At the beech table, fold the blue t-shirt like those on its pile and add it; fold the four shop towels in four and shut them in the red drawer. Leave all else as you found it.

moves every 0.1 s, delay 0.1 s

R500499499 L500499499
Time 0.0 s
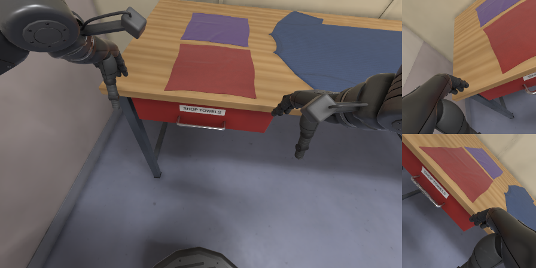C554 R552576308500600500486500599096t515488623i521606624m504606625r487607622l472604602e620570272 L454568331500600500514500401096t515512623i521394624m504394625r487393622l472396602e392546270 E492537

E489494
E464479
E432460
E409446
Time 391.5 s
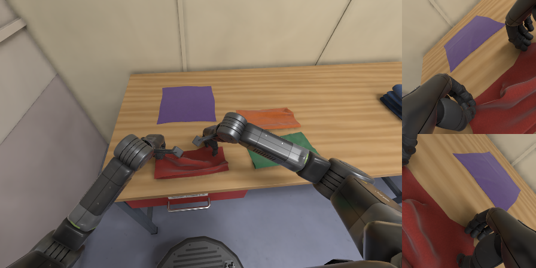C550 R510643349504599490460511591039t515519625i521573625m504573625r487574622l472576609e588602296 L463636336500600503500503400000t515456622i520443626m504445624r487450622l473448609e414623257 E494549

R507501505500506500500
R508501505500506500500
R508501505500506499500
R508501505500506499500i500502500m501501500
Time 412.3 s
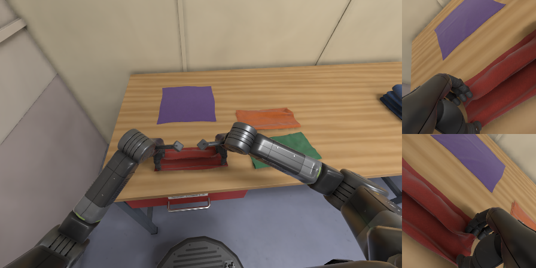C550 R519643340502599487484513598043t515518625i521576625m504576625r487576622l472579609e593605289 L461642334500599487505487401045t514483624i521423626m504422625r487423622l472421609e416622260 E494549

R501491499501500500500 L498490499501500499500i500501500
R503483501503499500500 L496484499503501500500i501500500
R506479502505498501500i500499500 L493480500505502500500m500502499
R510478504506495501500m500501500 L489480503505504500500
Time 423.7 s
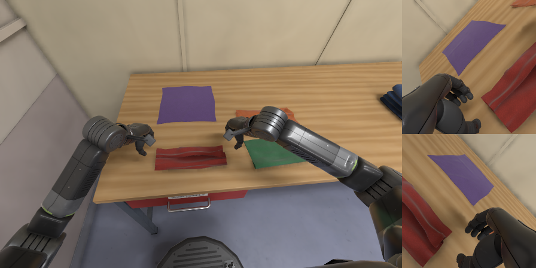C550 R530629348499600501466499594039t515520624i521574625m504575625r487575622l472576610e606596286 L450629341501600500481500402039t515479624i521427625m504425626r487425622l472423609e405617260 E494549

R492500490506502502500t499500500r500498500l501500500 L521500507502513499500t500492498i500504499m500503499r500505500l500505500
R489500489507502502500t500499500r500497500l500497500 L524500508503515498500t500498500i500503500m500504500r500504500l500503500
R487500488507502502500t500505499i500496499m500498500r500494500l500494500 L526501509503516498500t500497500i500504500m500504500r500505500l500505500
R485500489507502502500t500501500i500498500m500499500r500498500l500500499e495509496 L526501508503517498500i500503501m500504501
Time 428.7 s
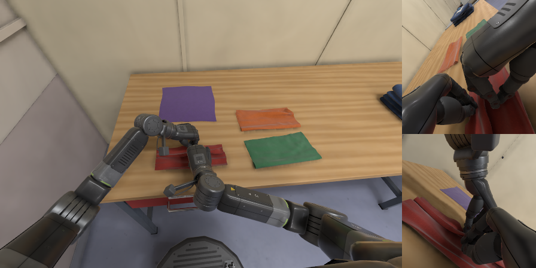C550 R492641336491588546483453587000t514539624i521549625m504549625r487551622l472553609e578622275 L491643351517598506408518465000t514454624i522449626m504455625r487453622l472451610e420613277 E494549

R502503501
R501502501t501508498i500497499m500497500r500496500l500496500
Rt502516494i499493497m500495498
R500501501t503521492i498490496m501494498
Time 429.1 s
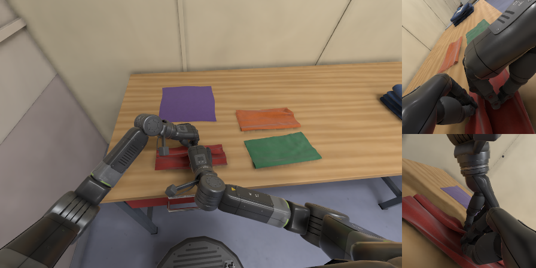C550 R493643337491588546483453587000t514540624i522548625m504548625r487549622l472551610e578622275 L491643351517598506408518465000t514454624i522449626m504455625r487453622l472451610e420613277 E494549

R500501501m501495497
R499501501
Rt504519493i498490496
R500501500
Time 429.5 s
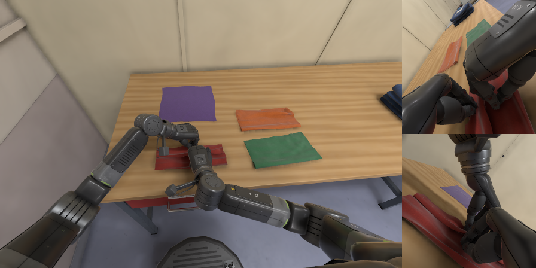C550 R493643337491588546483453587000t513542623i521548625m504548625r487547622l472549609e578622275 L491643351517598506408518465000t514454624i522449626m504455625r487453622l472451610e420613277 E494549

R500501501
R500502500
Ri501488495
R501501498
R501501496
R501502493
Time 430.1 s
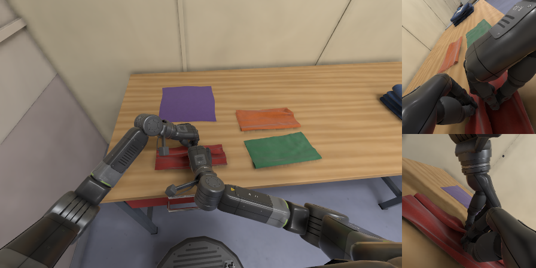C550 R493644337491588546483453587000t513544623i522549625m504549625r487547622l472549609e578622275 L491643351517598506408518465000t514454624i522449626m504455625r487453622l472451610e420613278 E494549

R501502492
R501503491
R501503491
R501504490
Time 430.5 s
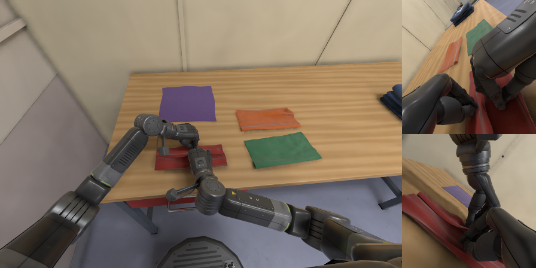C550 R493644334491588546483453587000t514546623i523550626m504549626r487547622l472549609e579623273 L491643351517598506408518465000t514454624i522449626m504455625r487453622l472451610e420613277 E494549

R501505490
R501505489
R501505489
R501506489
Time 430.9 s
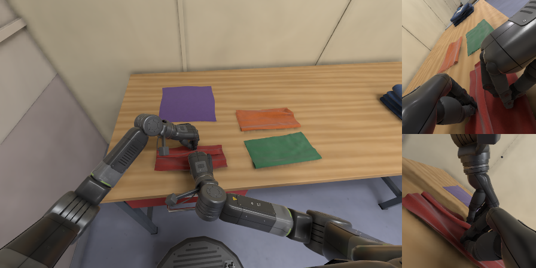C550 R493644332491588547483452586000t514547623i523550626m504550626r487547622l472549609e579624271 L491643351517598506408518465000t515454624i522449626m504455625r487453622l472451610e420613278 E494549

R501507489
R501507488
R501507488
R501508489
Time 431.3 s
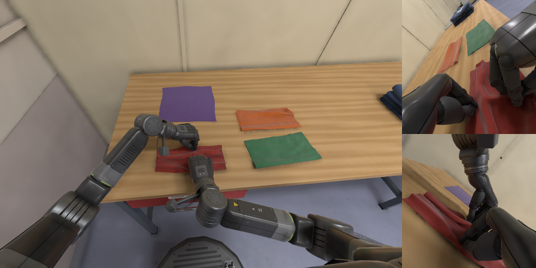C550 R494644328491588547483452586000t514548622i523550626m504552626r487547622l472549609e580625269 L491643351517598506408518465000t515454624i522449626m504455625r487453622l472451610e420613278 E494549

R501508490
R501508491
R501507493
hold
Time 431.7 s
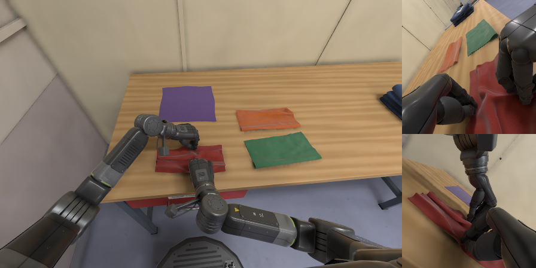C550 R494645325491587548483451586000t513548622i523550626m504553627r487547622l472549609e580625267 L491643351517598506408518465000t515454624i522449626m504455625r487453622l472451610e420613278 E494549

hold
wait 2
R500501497 L499499500
R500494497 L499494500
R500487498498500500500 L498488501
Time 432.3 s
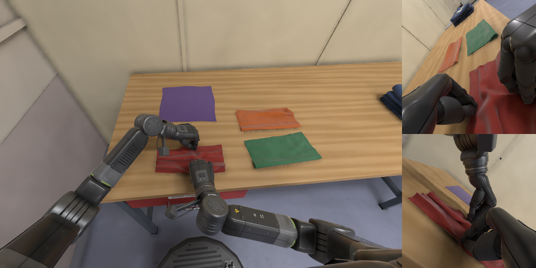C550 R494644324491588547483452586000t513548622i523550626m504553627r487547622l472549609e580625266 L491643350516598506408518465000t515454624i522449626m504455625r487453622l472451610e420613278 E494549

R499480500498500500500 L498483500
R498480501 L495485499
R495483501 L492488499500499500500
R489488503e486500510 L486492499t500502500i499502499m500495500r500496500l500498500
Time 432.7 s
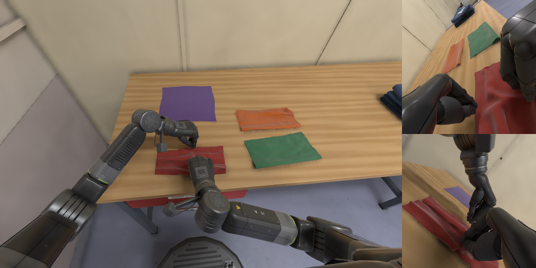C550 R494638323491589545483455587000t514547623i523550626m504550626r487547622l472549609e579625268 L490638350516598506408517465000t515454624i522449626m504455625r487453622l472451610e419612278 E494549

R483492505e480501511 L481494498t500503500i499501499l501496500
R476494508t502506498i498494498m500497498r500504500l500504500e474501511 L474497498
R472496509e470502510 L471498498t501494497i499507497m500499500l500498500
R469496510t502504499i498495498m500498498e468500511 L470498498t501490496i499509497
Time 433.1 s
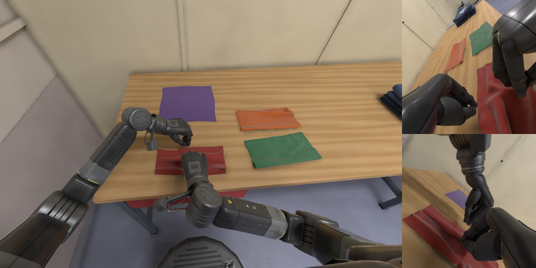C550 R488635325491589544483455587000t514547623i523550626m504550626r487548622l472550609e571626271 L483636350516598506408517464000t515456624i522447626m504452624r487450622l473448609e414611277 E494549

R469497510t501498500i499498499m500500499 L471499497t500497499i499505499m500499501
R472499508t501497501i500499500 L475500497i499504499
R476502506t501498500 L478503497t500499500i499504499
R480506504t502500499 L483508498t500500499i500503499m500498501
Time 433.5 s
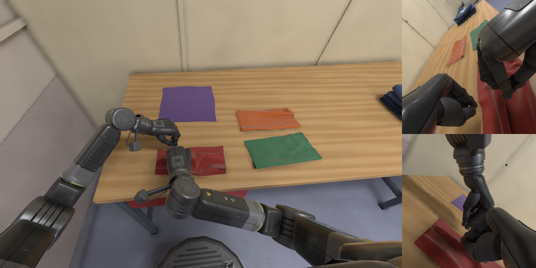C550 R476634330492589544483455587000t513543624i521549625m504551625r487551622l472553609e559626275 L471636349516598506408518464000t515456624i522447626m504451625r487449622l472447609e408610273 E494549

R484508503 L487511498i500501499
R490508502t501502499m500499500 L492510499
R495505501 L496506499t500497499i500501499
R499502500m500498500 L499503499m500501500
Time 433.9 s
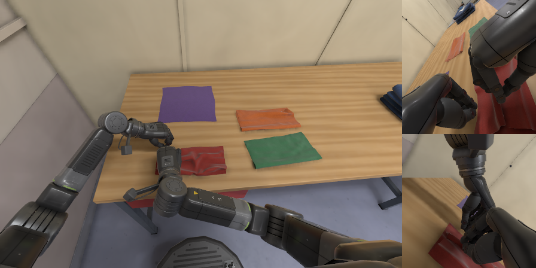C550 R468637331491589544482455587000t513542623i522550626m504551625r487551622l472553609e553626275 L465639348516598506408518464000t514459624i521450625m504450625r487449622l472447609e405610270 E494549

hold
Li500499500m500501499
Rm501499499 Lt501497499i500498500
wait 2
Lt501496499
R502499500 L503499500
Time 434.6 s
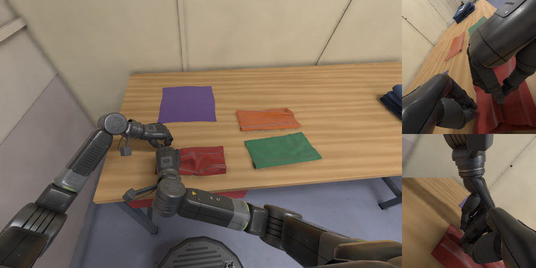C550 R468638331491589545483455587000t513542623i522550626m504550625r487551622l472553609e553626275 L465640348516598506408517464000t514459624i521451625m504450625r487449622l472447609e405611270 E494549

Lt501496498
hold
hold
Li501499500
hold
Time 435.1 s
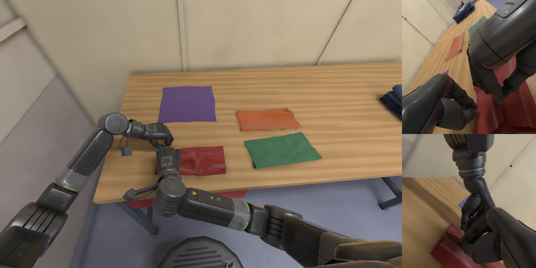C550 R468638331491589545483455587000t513542623i522550626m504550625r487551622l472553609e553626275 L465640348516598506408517464000t514459623i522451625m504450625r487449622l472447609e405611270 E494549

R501501498 L501500499
R500504497 L501502498
R499507495501501500500 L501504498t500496499
R498508495e500501498 L501504497
R499507495501500501500 L501503497i500498500
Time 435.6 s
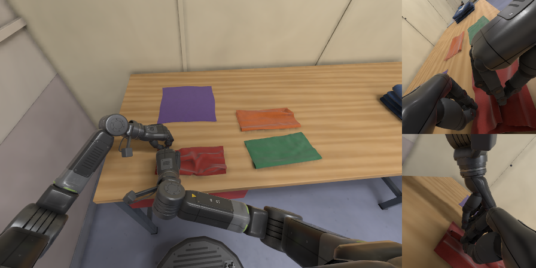C550 R468640330492589545483454587000t513542623i522550626m504551625r487551622l472553609e553626274 L465642348516598506408517464000t514459623i522451625m504450625r487449622l472447609e405611270 E494549

hold
hold
Rt502505499i500495499m500495499r500496500l501496500
Rt503513496i499491497m500493498
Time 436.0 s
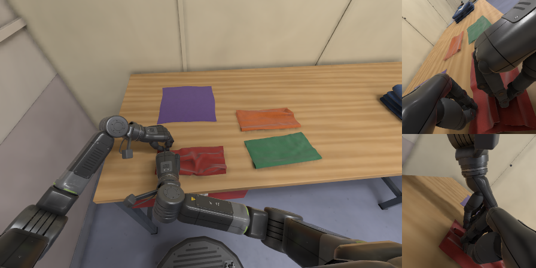C550 R467642329491588546483453587000t513542623i522550626m504550625r487551622l472553609e553627274 L465642347516598506408517464000t513459624i522451625m504450625r487449622l472447609e405612269 E494549

Rt503518493i498488495m500492497
L501500500
Rt503516493 L501502500
Rt504516493 L502503500
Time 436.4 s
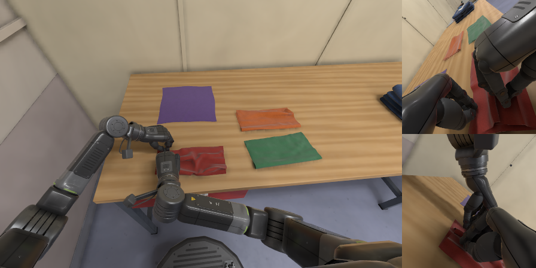C550 R467642329491588546483453587000t513545623i523548625m503549626r487547622l473549609e553627274 L465643347516598506408517464000t513459624i522451625m504450625r487449622l472447609e405612269 E494549

Rt502502499i498499499m501500498r500502500l500501500 L502503500
Rt502499500i498502500m501501499r500504500l500504500 L501503500t501491498i500504499m500506500r500504500l500504500
Rt501497501i499502501 L501504500t502483495i499508496m500507498
Rt501501500i499499500 Lt503478492i498511495m501509497
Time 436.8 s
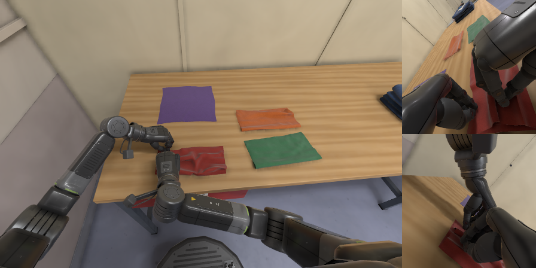C550 R467642330491588546483453587000t513544623i522550625m503551626r487549622l473550609e553627274 L465643348516598506408518464000t513458623i522451625m504450625r487450622l472448610e406612269 E494549

Rt502508497i499492497m500494498r500497500l500497500 L501503499t503479492
Rt503516494i498488495m501492497 L501502499
Rt503517493i498487495m501492497l500497500 Li497512495
Rt504517493 L501503499t503482493
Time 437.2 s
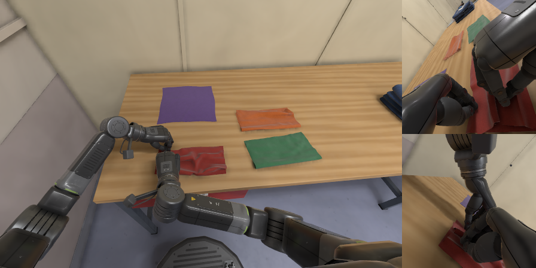C550 R467642329491588546483453587000t513545623i522549625m504549626r487548622l473549609e553627274 L465644348516598507408518464000t514453623i523451625m504452626r487453622l472451609e406612269 E494549

hold
Lt503481493
Rt502500500i498500500m500500499r500504500l500504500
Rt501497501i499502500m500501499
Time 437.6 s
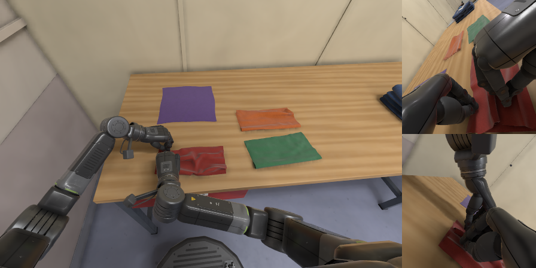C550 R467642329491588546483453587000t513546623i523548625m504550626r487547622l473549609e553627274 L465644348516598507408518464000t514453624i524452625m504452626r487453622l472451609e406612269 E494549

Ri499502500
Rt502501500i500497499m500497499r500497500l500498500 Lt503481492
Rt503510496i499493497m501494498l500496500
R501502500t504517493i498490496m501492497
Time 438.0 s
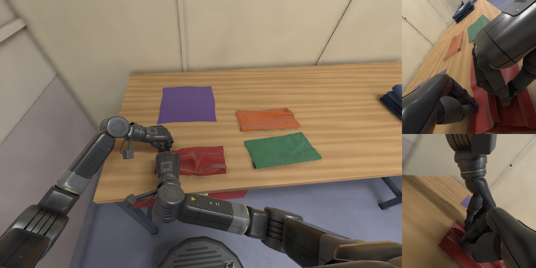C550 R467642329491588546483453587000t513543623i522548625m503550626r487549622l472552610e553627274 L465644348516598507408518464000t514452624i524451625m504452626r487453622l472451609e406612269 E494549

R501504500t504519493i498489496
R501504500i498490496
R501502500t505517493
R501502500m501492496
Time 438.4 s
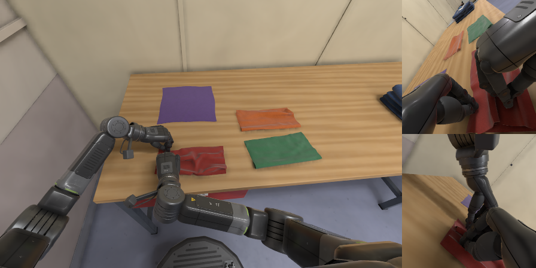C550 R467643330491588546483453587000t513546623i523547625m504550626r487547622l473549609e553627274 L465644348516598507408518464000t514452624i524451625m504452626r487453622l472451609e406612269 E494549

R501502500
hold
R501501500
R501501500
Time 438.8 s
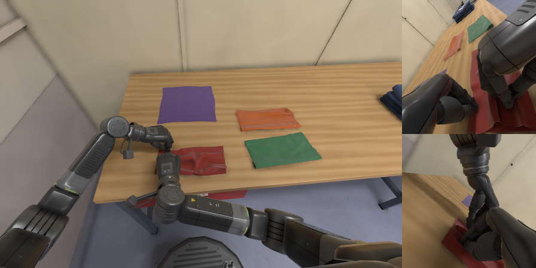C550 R467644329491588546483453587000t513546623i522548625m504550626r487547622l473549609e553627273 L465644348516598507408518464000t514452624i524451625m504452626r487453622l472451609e406612269 E494549

R501502500
hold
R501502500
hold
R501502499
R501502497
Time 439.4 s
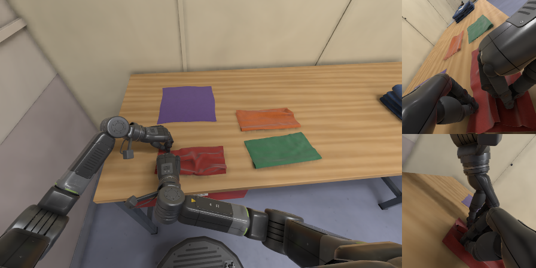C550 R467644330491588546483453587000t513546623i522548625m504550626r487547622l473549609e553627273 L465644348516598507408518464000t514452624i524451625m504452626r487453622l472451609e406612269 E494549

R502502495
R502501493
R502501492
R502502491
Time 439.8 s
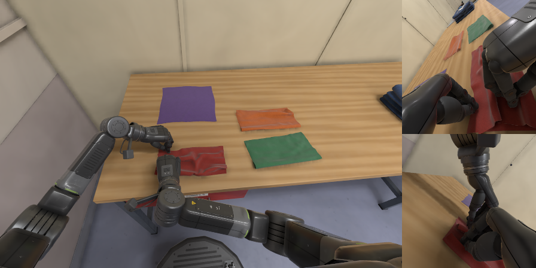C550 R468644328491588546483453587000t512546623i522548625m503550626r487547622l473549609e554627272 L465644348516598507408518464000t514452624i524451625m504452626r487453622l472451609e406612269 E494549

R502502490
R502502490
R502501490
R501501490
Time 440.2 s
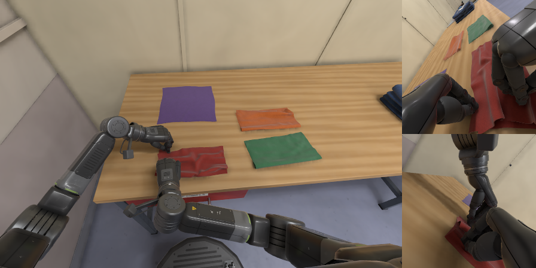C550 R468644325491588546483453587000t512547622i522548625m503551627r487547622l473549609e554628270 L465644348516598507408518464000t514452624i524451625m504452626r487453622l472451609e406612269 E494549

R501502490
R501502490
R502501490
R502501490
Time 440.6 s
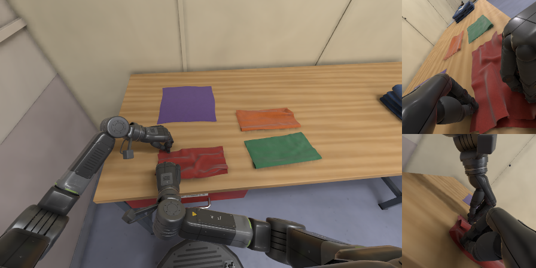C550 R468644321491588546483453587000t512547622i522548625m503551627r487547622l473549609e554629268 L465644348516598507408518464000t514452624i524451625m504452626r487453622l472451609e406612269 E494549

R502502490
R502502491
R501501493
R501501495
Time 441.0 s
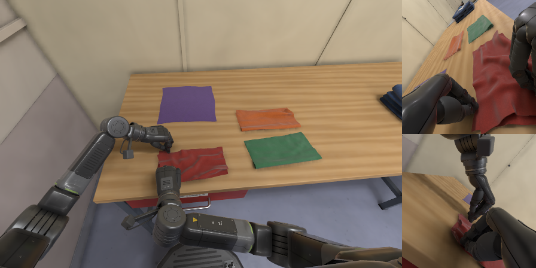C550 R469644317491588546483453587000t512547622i522548625m503551627r487547622l473549609e555630266 L465644348516598507408518464000t514452624i524451625m504452626r487453622l472451609e406612269 E494549

R501502496
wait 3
L501504499
Lt501504500i497498500m500498499r500496500l500496500
Lt500505500m499497499
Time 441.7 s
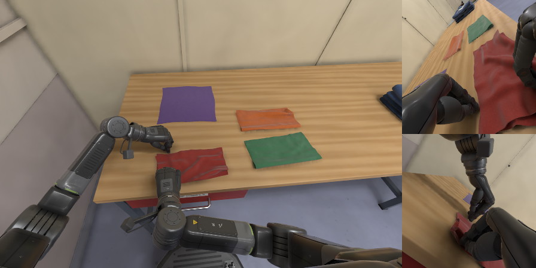C550 R469644316491588546483453587000t512547622i522548625m503551627r487547622l473549609e555630266 L465644348516598507408518464000t514452624i524451625m504452626r487453622l472451609e406612269 E494549

L501503499m500498500
R501499500 L501500499t502494498i498507498m500503499
R501495500 L500495500t503484493i498512495m501506497
R502489500t504511495i498492496m501493496r500501500l500502500 L499489501t503488495i499509496m500504497r500499500l500499500
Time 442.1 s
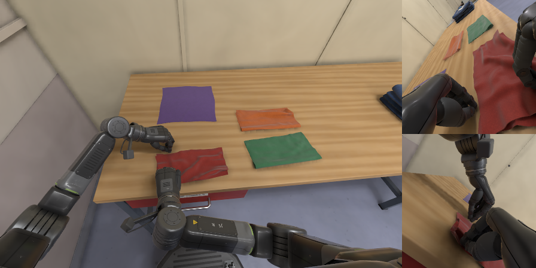C550 R469644316491588546483453587000t512547622i522548625m503551627r487547622l473549609e555630265 L466644348516598506408518464000t513454623i522448626m504449626r487449622l472447609e406612269 E494549

R503483500t503504499i499497499m501497498r500503500l500503500 L499483502500501500500t502496499i499504498m500501499
R505481500499500500500t503492501i500507500m500507500r500509500l500508500 L498481503499500501500t502509501i500495500m500495499r500494500l500494500
R507481502498500500500t503496502i500504501m500502499r500505500l500505500 L497482505499498501500t502507502i499499500m500498500r500498500l500498500
R512482505497500500500t502491502i500508500m500507500r500508500l500506500 L496483508499494501500t502511502i500495500m500494500r500494500l500494500
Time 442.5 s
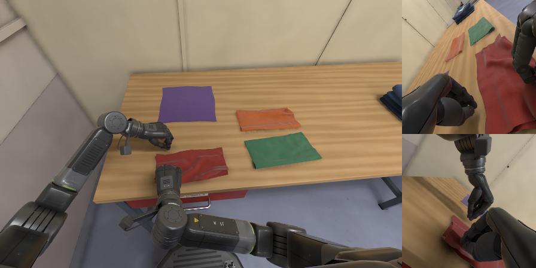C550 R470639316491589545483454587000t513545623i522550625m504552626r487550622l473552609e555630266 L465638348516599506408517464000t513453623i521447626m503448625r487448622l472445609e405610271 E494549

R517484510496500499500t502496501i500503500m500501499r500502500l500503500e508496511 L496486510499491501500t501505501i500499500m500498500r500498500l500499500
R524484517495501499500t501494500i499506500m500505500r500506500l500506500e513494515 L494486513499488502500t500506500i500495500m501495500r500495500l501495500
R530485525495501499500t500499500i499501500m500500499r500501500l500502500 L493487515499487502500t500501500i500499500m501500500r500499500l500499500
R535486532494500499500t500495500i499505500m500505500r500505500l500505500 L492488517499486502500t500505500i500495500m500496500r500496500l500495500
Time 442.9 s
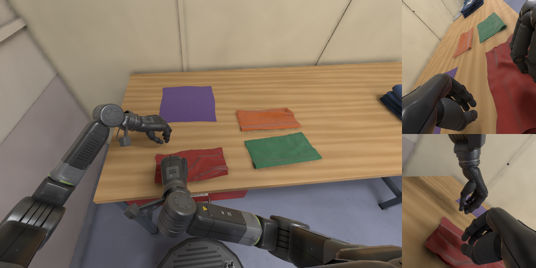C550 R476632320492591541483459589004t515538624i522556625m504557625r487557622l473558609e557628270 L462633352514599506412515454004t515463624i521444626m504443625r487443622l472441609e404608273 E494549

R538487537494500499500t500499500i500501500m500501500r500501500l500501500 L492490518498486503500t500501500i500499500m500499500r500499500l500499500
R539488541494500499500t500495500i500505500m500505500r500505500l500505500 L492491520498485503500t500505500i500495500m500495500r500495500l500496500
R539490543494501499500t500499500i500501500m500501500r500501500l500501500e527484521 L493492520499485502500t500501500i500499500m500499500r500499500l500499500
R536492544494501499500t500495500i500504500m500504500r500504500l500504500e524483522 L494493520499486502500t500504500i500496500m500496500r500496500l500496500
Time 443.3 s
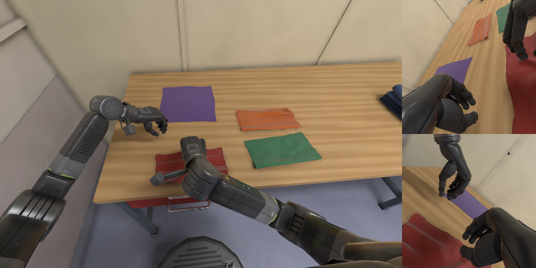C550 R490628334493594533483467593011t515534624i521560626m504560625r487560622l472562609e567624277 L458629360509599505423510437011t515466624i521440626m504440625r487439622l472438610e405605276 E494549

R533493544495501499500t500499500i500501500m500501500r500501500l500501500e520483520 L494494520499486503500t500501500i500499500m500499500r500499500l500499500
R527495541495500499500t500495500i500504500m500504500r500504500l500504500 L496495521499486503500t500504500i500496500m500496500r500496500l500496500
R521496539495501499500t500499500i500501500m500501500r500501500l500501500 L497495520499486502500t500501500i500499500m500499500r500499500l500499500
R516497536495501499500t500496500i500504500m500504500r500504500l500504500 L498495520499485501500t500504500i500496500m500496500r500496500l500496500
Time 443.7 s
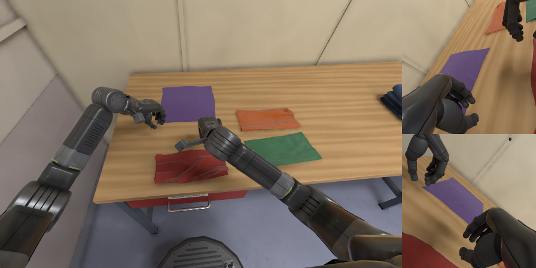C550 R503625352495597525483475595017t515531624i521563625m504563625r487564622l472566609e575617285 L456627368505600505437507423017t515469624i521437626m504437625r487436622l472434610e408603281 E494549

R515497536495502499500t500499500i500501500m500501500r500501500l500501500 L499495520499485501500t500501500i500499500m500499500r500499500l500499500
R513497536495502499500t500496500i500504500m500504500r500504500l500504500 L499496521500485501500t500504500i500496500m500496500r500496500l500496500
R512497536495501500500t500499500i500501500m500501500r500501500l500501500 L500496521500485501500t500501500i500499500m500499500r500499500l500499500
R511498536496501500500t500496500i500504500m500503500r500503500l500504500 L500496521499485501500t501504500i500497500m500496500r500497500l500496500
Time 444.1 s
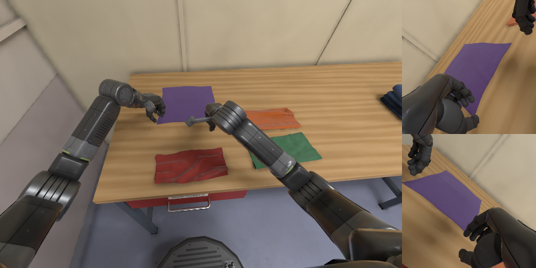C550 R510625367497598517485483597023t515528624i521566625m504566625r487567622l472569609e574612292 L455625377503600504454505411023t514472624i521434626m504434625r487433622l472431610e412601286 E494549

R511498537496502499500t500499500i500501500m500501500r500501500l500501500 L500496521499485501500t501501500i500499500m500499500r500499500l500499500
R509498537495502499500t500496500i500503500m500503500r500503500l500503500 L501497522499485501500t500504500i500497500m500497500r500497500l500497500
R507497537495502499500t500499500i500501500m500501500r500501500l500501500 L501497522500485501500t500501500i500499500m500499500r500499500l500499500
R505498535496501499500t500497500i500503500m500503500r500503500l500503500 L502497521500486501500t500503500i500497500m500497500r500497500l500497500
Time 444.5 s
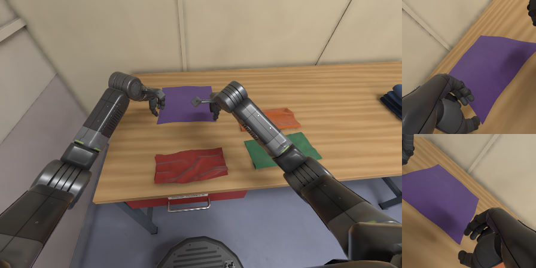C550 R514624382498600510487490599029t515525624i521569626m504569625r487569622l472571609e570605300 L455624386501600502474503403029t515475624i521431626m504431625r487431622l472429610e419597292 E494549

R504498533497501499500t500499500i500501500m500501500r500501500l500501500 L502497520500487501500t500501500i500499500m500499500r500499500l501499500
R502498529497501500500t500497500i500503500m500503500r500503500l500503500 L502498518500488501500t500503500i500497500m500497500r500497500l501497500
R501498524498501500500t501499500i500501500m500501500r500501500l500501500 L502498515500490501500t500501500i500499500m500499500r500499500l500499500
R500499519498501500500t501498500i500502500m500502500r500502500l500502500 L502498512500492500500t500502500i500498500m500498500r500498500l500498500
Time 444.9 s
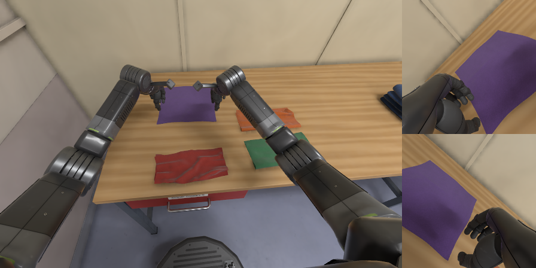C551 R515624395499600503488496599034t514523624i521571626m504571625r487572622l472574609e563597307 L455624394500600501493501400033t515477624i521429626m504429625r487428622l473426610e427592297 E494549

R499499516499501499500 L502498509500494500500
R499498511499501499500t500499500 L502499505500496500500
R499498506 L501498503500497501500
R500499502 L500498501
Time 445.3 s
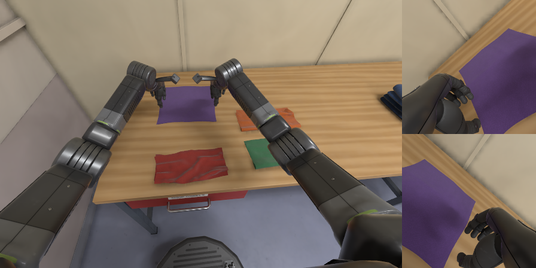C551 R515624402500600501489499599037t515521624i521573626m504573625r487574622l472575609e558591311 L456624399500600501502501400037t515479624i521427626m504427625r487426622l473424610e431588300 E494549

hold
hold
hold
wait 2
R499498498 L499499498
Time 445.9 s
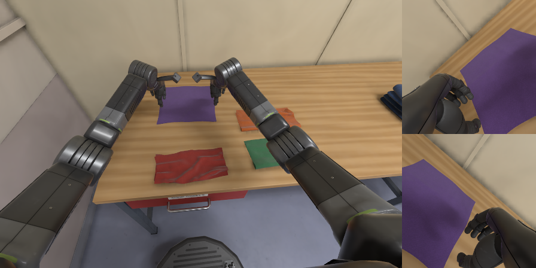C551 R515624403500600501490499599037t515521624i521573626m504573625r487574622l472576609e557590311 L456624399499600501503501400037t515479624i521427626m504427625r487426622l473424610e432587300 E494549

hold
hold
hold
B502500500
B511499500
